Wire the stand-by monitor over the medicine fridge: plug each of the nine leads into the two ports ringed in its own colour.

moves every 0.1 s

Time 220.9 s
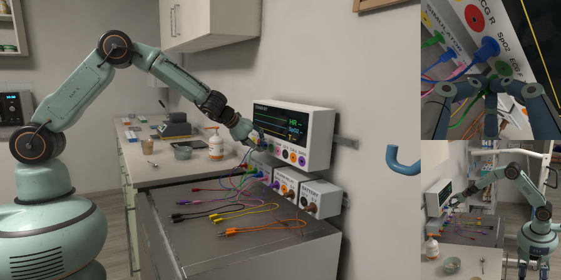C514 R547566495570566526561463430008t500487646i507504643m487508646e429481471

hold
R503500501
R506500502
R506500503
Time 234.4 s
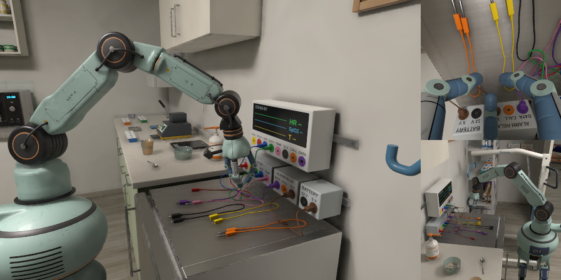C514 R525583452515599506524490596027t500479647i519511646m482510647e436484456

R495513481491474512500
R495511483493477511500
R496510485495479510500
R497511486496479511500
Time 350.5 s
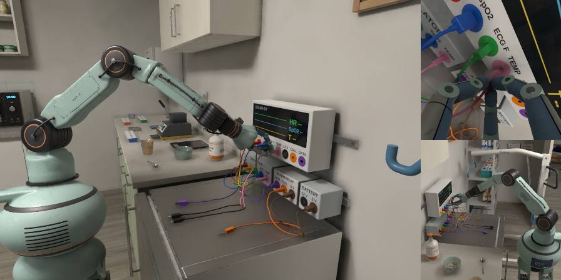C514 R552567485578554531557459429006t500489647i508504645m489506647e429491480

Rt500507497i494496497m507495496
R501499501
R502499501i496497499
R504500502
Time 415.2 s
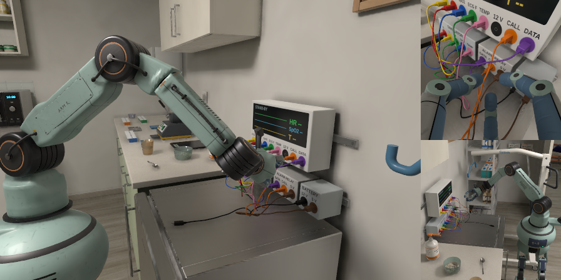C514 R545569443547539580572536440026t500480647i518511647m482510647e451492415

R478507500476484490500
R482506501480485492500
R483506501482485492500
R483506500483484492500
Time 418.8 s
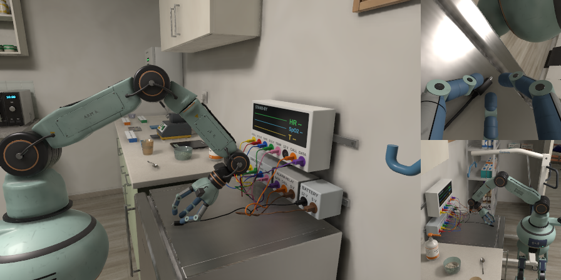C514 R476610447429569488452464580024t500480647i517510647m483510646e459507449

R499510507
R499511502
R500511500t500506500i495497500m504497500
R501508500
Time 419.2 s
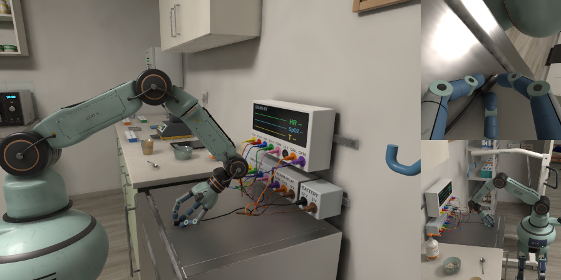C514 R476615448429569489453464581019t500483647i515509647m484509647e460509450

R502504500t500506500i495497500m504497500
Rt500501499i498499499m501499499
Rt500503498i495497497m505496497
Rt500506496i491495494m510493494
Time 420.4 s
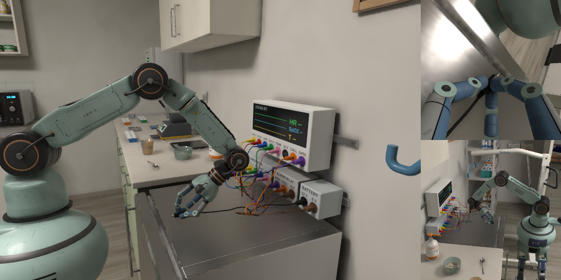C514 R476608448429570489453464580008t500487646i507504644m487508646e458505450

hold
R500485501496505495500
R502471501491511490500
R510468504488518486500
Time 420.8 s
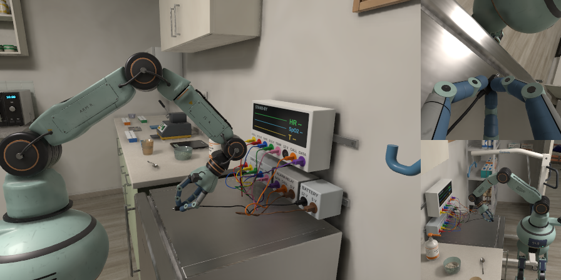C514 R477600449435575491459476588009t500487646i507504644m487508646e454498449

R519471507486524483500
R525475509486528481500
R527479510487528481500t500504498i499499499m504495497
R525482509490526483500t500503498i500499500m503495498
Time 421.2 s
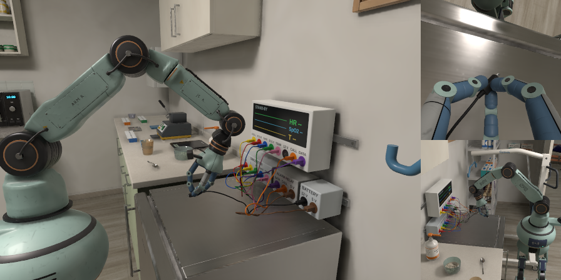C514 R487591452453588496491500600009t500487646i507504644m487508646e445488448

R522486509493524486500t500504498i499499499m504494497
R519489507495521488500t500503498i501500500m503495498
R519489507496521488500
R522487508497525487500
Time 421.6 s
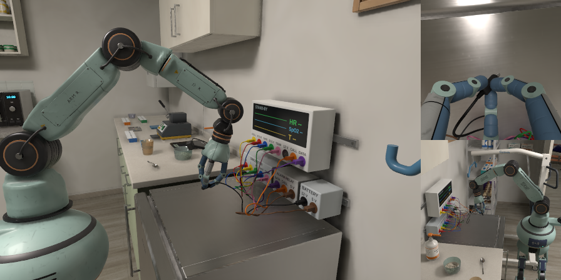C514 R497586456470595500525507596009t500487646i507504643m487508646e441483448

R526485509497530485500
R528485510499532484500
R529484511501533484500t500504499i499500500
R527484510503533486500t500505498i498499499m505494497
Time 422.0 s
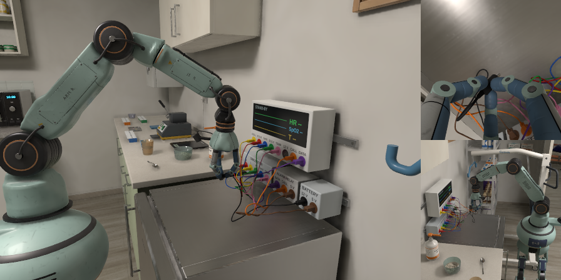C514 R511579461498600508572497569009t500487646i507504644m487508646e436479447

R527484510505534486500t500506498i497498499m506493497
R528485510507534487500t500507497i496498498m507493496
R527486510509532487500i496498498m509492495
R525487509510529488500t500508496i496498497m510491493
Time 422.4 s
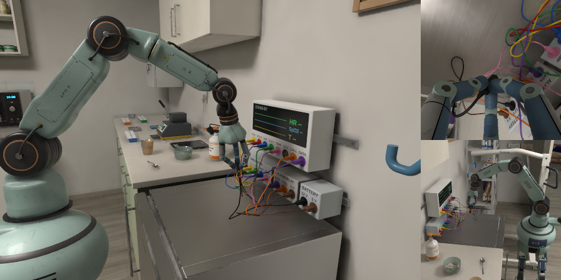C514 R524572465522597514594475525006t500487646i505502642m487508646e432476447

R521488508510525491500
R518490508510522492500i497499499
R518491507510521492500i499499500m509491494
R522490508514524492500t500507497i501500501m507492495
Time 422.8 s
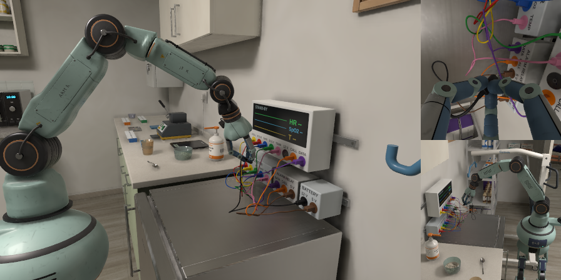C514 R533567469539590518592463487005t500487646i503502642m488507646e431475447

R526489510517527491500t500506497i502501501m506492496
R529489510520527490500t500507496i501500500m507491495
R530490511521526489500t500508496i499499499m508491494
R530496510518520490500i497498499m509490494
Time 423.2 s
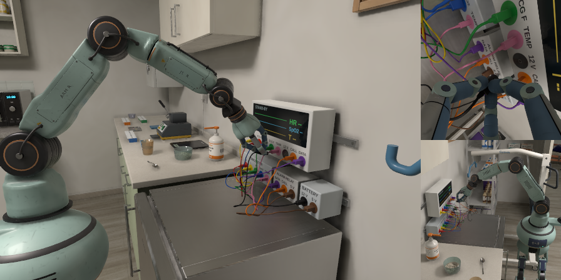C514 R545563473557579522575461446006t500487646i505502642m487507646e432476448

R529502509515514491500
R524507505509508494500
R518508502504503496500
R510505501t500507497i500500499m507491495
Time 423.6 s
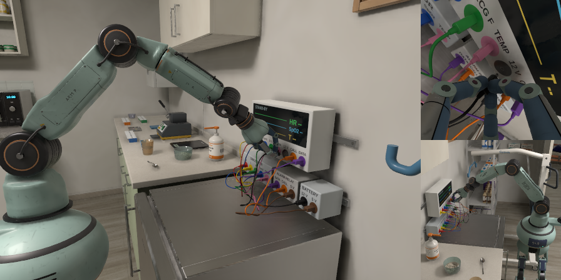C514 R555565475567570525563464431005t500487646i504502642m487507646e438481449

Rt500506497i502501500m505492496
Ri502501501
hold
Rt500503499i502502502m503496498
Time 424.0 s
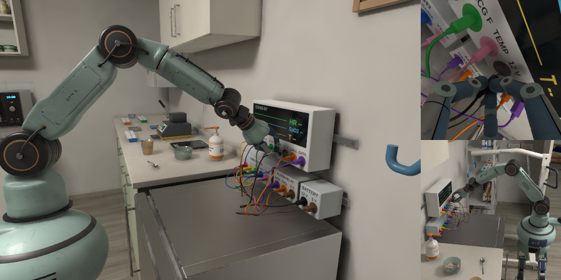C514 R556565475567570525563464431007t500487646i506503643m487507646e438481449

hold
R500500501
R504501503t500504498
R508501504
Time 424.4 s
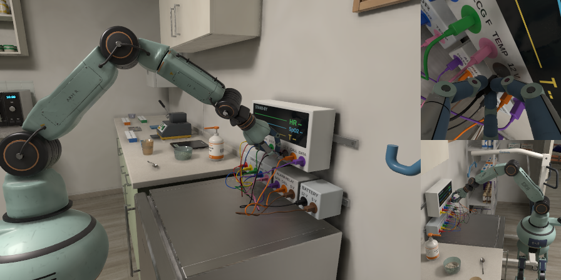C514 R557566476567570525563464431009t500487646i507504644m487507646e439482449

R507502503
R505502501
R503502500
R503502500
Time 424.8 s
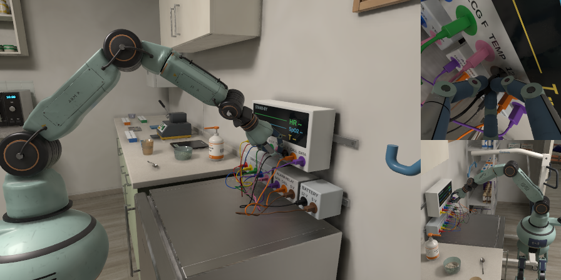C514 R559566477567570525563464431008t500487646i507504644m486508646e441484450

hold
R501499501
R501499501m505495497
Rm504495498
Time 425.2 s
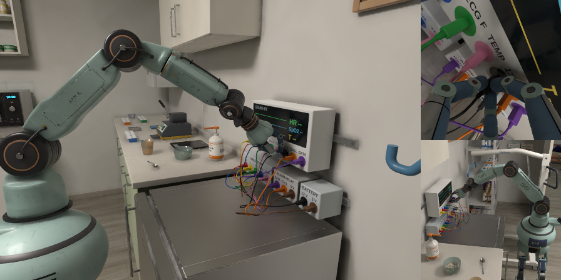C514 R560566477567570525563464431009t500487646i507504644m486507646e441484450

Rt500504498i499499499m505495497
Rt500505498i498499499m506494497
Rt500506498i497498498m508493496
Rt500507497i496498498m509493495
Rt500509495i495497496m511492493
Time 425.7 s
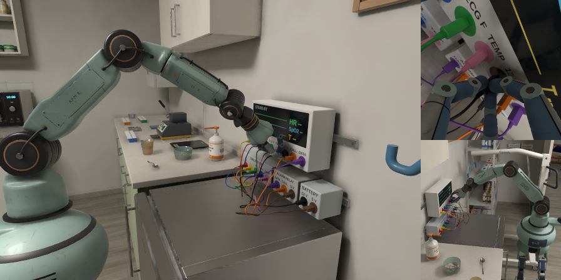C514 R560566477567570525563464431007t500487646i505503643m487507646e441484450

R501500501501500498500m512491493
R500500500501500496500
R500501500501500495500i497498498
R501501500502500496500t500507497i500499501m509492495
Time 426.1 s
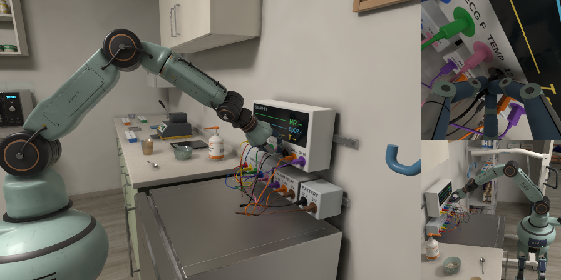C514 R560566477571566526561462430005t500487645i503502641m487507646e440483450

R500500500501500498500t500506497i501500501m508492495
Rt500507497i500500501m509492494
Rt500507497i501501501m508492495
R500500501t500506497m507493495
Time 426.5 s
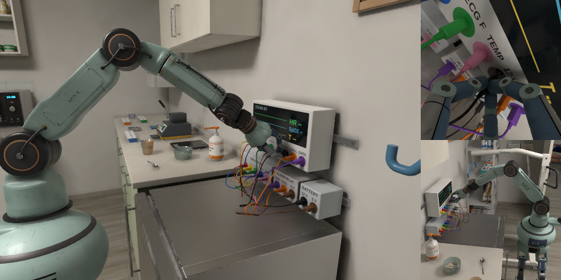C514 R560566477572565526560461430005t500487646i504502642m487507646e440483450

R501500501
R502500500t500504498i503501501m504495497
R502500499i502501501m505495497
R502500498t500505498i501500500m506494497
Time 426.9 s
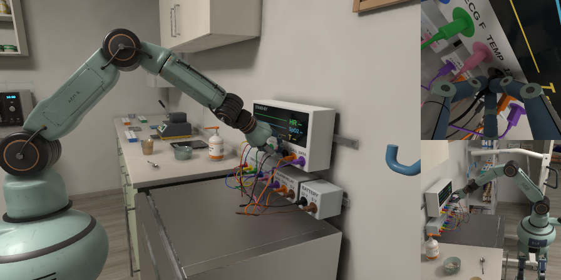C514 R560566477572565526560461430007t500487646i505503643m487507646e440483450

R502500500t500506498i498499499m508493496
Rt500507497i496498498m509492495
R501501502t500508496i495497497m510491494
R502501502t500510495i495497497m511491493
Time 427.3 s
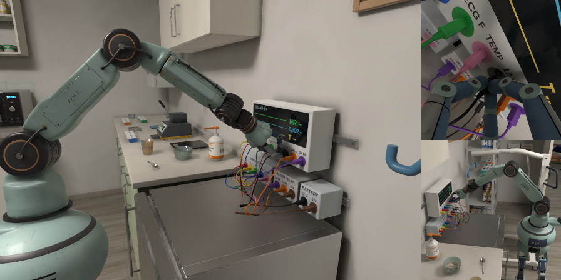C514 R560566477572565526560461430005t500487646i503502642m487507646e441483450

hold
Ri497498498
R503500501
hold
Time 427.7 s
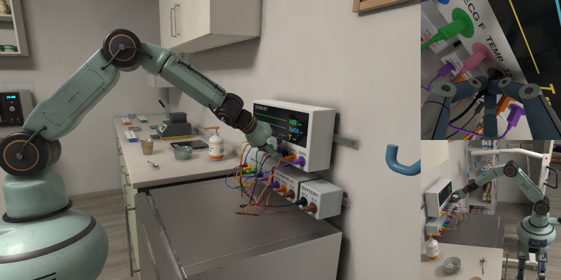C514 R560566477572565526560461430005t500487646i503502641m487507646e441484450

R503501500
hold
hold
hold
R501501501t500512494i494496496m515490491
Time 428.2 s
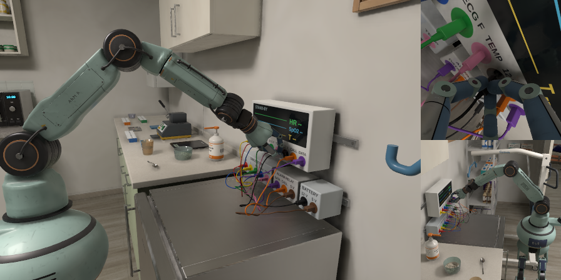C514 R560566477572565526560461430005t500487646i503502641m487507646e441484450

R500500500t500510495i495496496m512492493
R500500500t500503499i498499499m504497498
Rt500499500i501501500m499500500
Rt500496500i503502501m497501500
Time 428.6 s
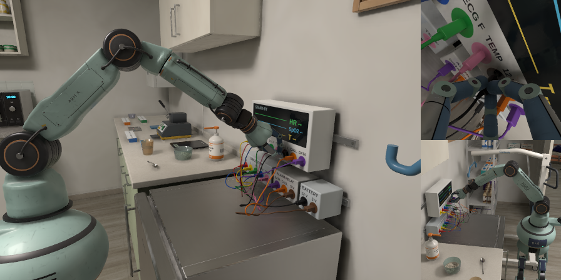C514 R560566477572565526560461430005t500486646i502501641m486508646e441483450

Rt500496500i504503501m497501500
hold
Rm498501500
Rt500499500i506503502m500501500
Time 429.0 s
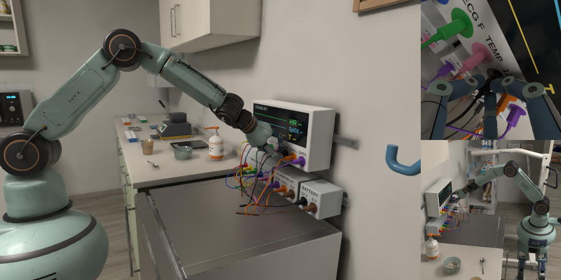C514 R560566477572565526560461430013t500483646i506504642m484509646e441484450

Rt500498500i508504503
R499501500501500498500i508504503m500501500
R497501500502500496500i506503503
R497501499502500496500i504502502
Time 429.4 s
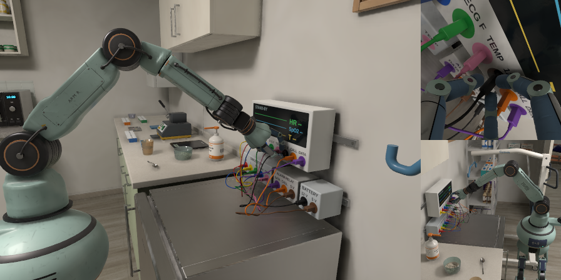C514 R560566477574562527559461430020t500481646i514508645m484510646e440483450

R497502498502499496500m500500501
R496503499502499495500i502501501
R496503498502500494500
R495503497503500493500
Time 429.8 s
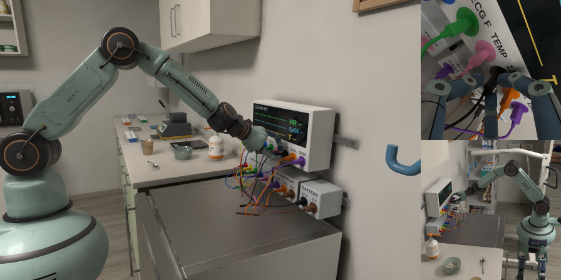C514 R558568476578555530556459429022t500481646i516509647m483510647e439482449

R494504497504499491500
R492506496505499487500
R491507495505500485500
R494505495503501490500
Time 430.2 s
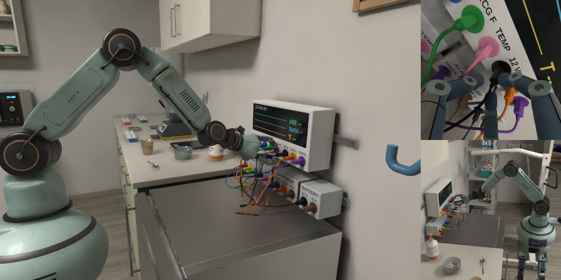C514 R555569475586540533550454426022t500481646i517510647m484510647e440483449

hold
hold
Rt500504501i496498500m505497500
hold
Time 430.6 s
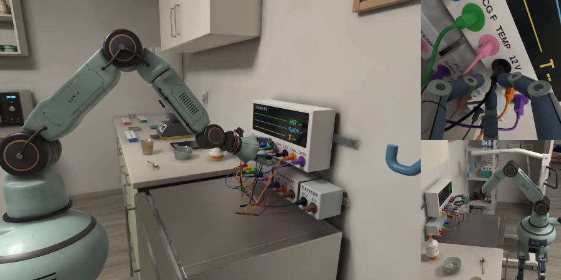C514 R554570474587537533548453426019t500482647i515509647m485509647e441484449

Rt500504501i495497500m505497500
Rt500506500i495497500m505497500
Rt500506500i495497500
Rt500505498i494497497m506496497
